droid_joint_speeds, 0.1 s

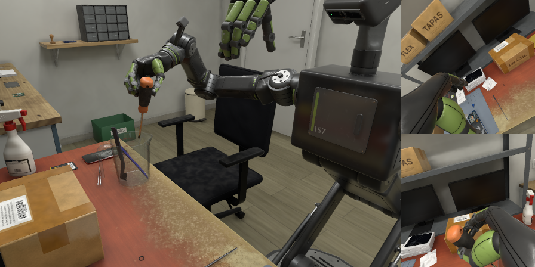R joints 51 74 -15 116 75 -65 77, 500 -310 322, 44 66 -61, 88 -46 14, 26, tips 16 26 124, 23 66 125, 5 67 125, -10 42 56, -22 41 51. L joints 142 8 -89 73 104 -97 66, 426 -29 446, 0 0 -100, -100 0 0, 96, tips 15 12 123, 21 -106 124, 4 -106 125, -13 -107 122, -28 -104 102. Torso joints 270. Camera 820 345 510, -56 -73 -39, -80 61 0

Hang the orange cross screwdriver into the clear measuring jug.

[-1.45, 0.90, 0.69, -0.35, 0.69, 1.42, -0.06, 0.89, 0.000, 0.000, 0.000, 0.000, 0.000, 0.000, 0.000, 0.000, 0.000, 0.000, 0.000, 0.000, 0.000, 0.000, 0.000, -0.01, 0.02, 0.00, 0.05, 0.00, 0.02, 0.03, 0.00, 0.000, 0.000, 0.000, 0.000, 0.000, 0.000, 0.000, 0.000, 0.000, 0.000, 0.000, 0.000, 0.000, 0.000, 0.000, 0.009]
